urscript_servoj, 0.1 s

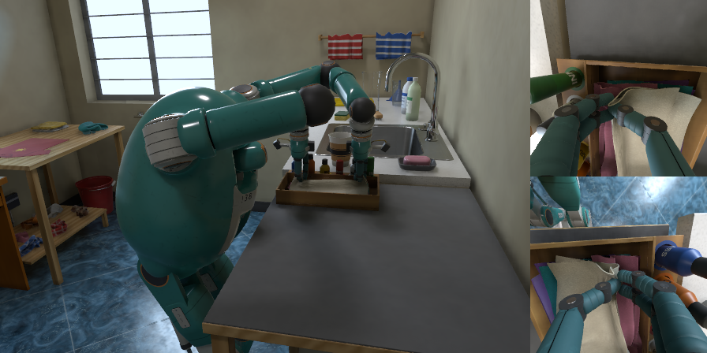R joints 122 5 -83 97 95 -65 25, 237 231 50, -2 21 -98, -4 98 21, 0, tips 0 -5 142, 12 6 145, -12 7 145. L joints 105 70 -87 118 -87 88 -18, 423 239 54, 0 22 -98, 4 -98 -22, 0, tips 0 -5 142, 12 -15 146, -12 -12 143. Torso joints 452. Base. Camera 508 -1005 524, -28 89 -35, 96 29 -4
servoj([2.1379, 0.0882, -1.4566, 1.6901, 1.6653, -1.1268, 0.4296]) # right
rq_move(255) # right
set_thumb([0.000, -0.005, 0.142]) # right
set_index([0.012, 0.006, 0.145]) # right
set_middle([-0.012, 0.007, 0.145]) # right
servoj([1.8286, 1.2280, -1.5255, 2.0546, -1.5263, 1.5435, -0.3192]) # left
rq_move(255) # left
set_thumb([0.000, -0.005, 0.142]) # left
set_index([0.012, -0.015, 0.146]) # left
set_middle([-0.012, -0.012, 0.143]) # left
set_torso([0.452])
set_base([0.000, 0.000, 0.0000])

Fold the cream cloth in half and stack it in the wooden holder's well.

servoj([2.1195, 0.1001, -1.4611, 1.7096, 1.6354, -1.0932, 0.4417]) # right
set_thumb([0.000, 0.009, 0.135]) # right
set_index([0.012, -0.006, 0.139]) # right
set_middle([-0.012, -0.005, 0.139]) # right
servoj([1.8359, 1.1993, -1.5397, 2.0505, -1.5435, 1.5741, -0.2941]) # left
set_thumb([0.000, -0.018, 0.134]) # left
set_index([0.012, 0.003, 0.139]) # left
set_middle([-0.012, -0.008, 0.142]) # left
